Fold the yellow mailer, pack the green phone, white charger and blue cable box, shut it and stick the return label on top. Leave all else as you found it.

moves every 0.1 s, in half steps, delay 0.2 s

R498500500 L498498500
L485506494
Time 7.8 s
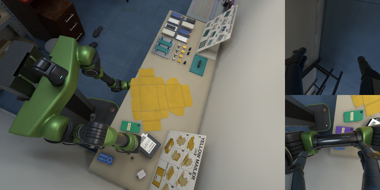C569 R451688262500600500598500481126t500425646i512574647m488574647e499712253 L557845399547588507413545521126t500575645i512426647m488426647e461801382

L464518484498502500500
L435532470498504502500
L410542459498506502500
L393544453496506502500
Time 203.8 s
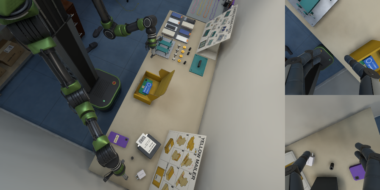C569 R482737217495597477425511565114t500434645i512565647m488565647e424692313 L532726422500600500534500406060t500539646i512462647m488462647e455715462

hold
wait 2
R499496506
hold
hold
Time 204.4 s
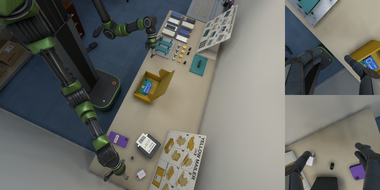C569 R482737217495597477425512565114t500434645i512565647m488565647e424692314 L532726422500600500534500406060t500539646i512462647m488462647e455715462

hold
hold
B503500500
B511502500
B523504499
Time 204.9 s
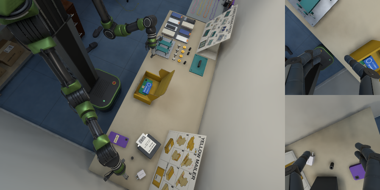C569 R482736217495597477425512565114t500434645i512565647m488565647e424692314 L532726422500600500534500406060t500539646i512462647m488462647e455715462

B535505499
L508504501500500502500 B544506499
B549507500
L502502500 B550508499
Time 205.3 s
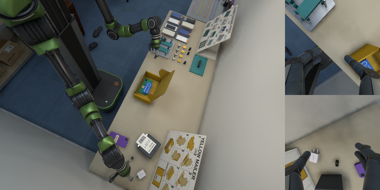C569 R491736215495597476425512565114t500434645i512565647m488565647e432692312 L541725419501600500534500406060t500539646i512462647m488462647e464715460

B546507499
B539506499
R491494505 B529504500
B517503500
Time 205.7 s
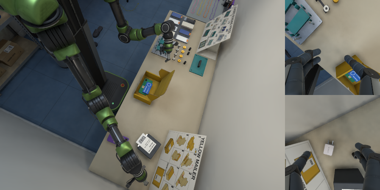C569 R509737209495597477425511565114t500434645i512565647m488565647e451692306 L560726414500600500534500406060t500539646i512462647m488462647e483715454

hold
hold
L496496504
hold
